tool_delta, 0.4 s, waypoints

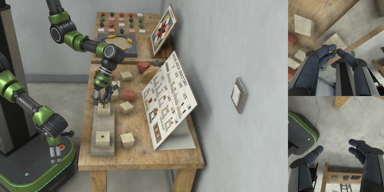R -324 1037 863, -6 99 -9, 38 -6 -92, 65, tips 0 -42 145, 12 40 146, -12 40 146. L -131 899 1086, 0 100 0, -65 0 -76, 0, tips 0 9 145, 12 -8 147, -12 -8 146. Base. Camera 1772, 4 62 78, 100 -7 0

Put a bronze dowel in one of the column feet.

R500500500500500500501t500500500i500500500m500500500 L498500504500500500501t500496499i500504498m500503499 B500500500
